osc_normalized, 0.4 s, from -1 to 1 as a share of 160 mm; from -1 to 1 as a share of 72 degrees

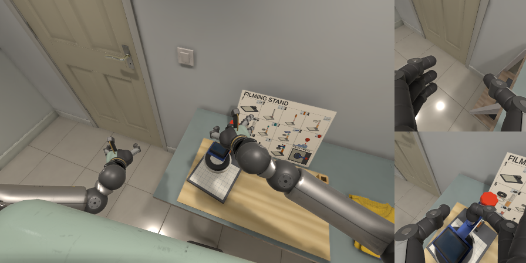R 544 28 1105, 76 36 -55, 46 -89 4, 29, tips 0 -24 144, 23 100 132, 0 22 146, -23 100 131. L 449 419 956, 72 39 -57, 48 -88 1, 69, tips 0 44 145, 23 -43 147, 0 -43 147, -23 -43 146. Base. Camera 125 20 1633, 58 15 -80, 25 -97 0

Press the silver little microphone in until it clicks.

[-0.009, 0.007, -0.097, 0.000, 0.000, 0.000, 0.54, 0.000, 0.001, 0.007, 0.000, 0.000, 0.000, 0.000, 0.000, 0.000, 0.000, 0.000, 0.000, -0.003, 0.000, 0.001, 0.000, 0.000, 0.000, -0.11, 0.000, 0.000, 0.000, 0.000, 0.000, 0.000, 0.000, 0.000, 0.000, 0.000, 0.000, 0.000, 0.000, 0.000, 0.000]
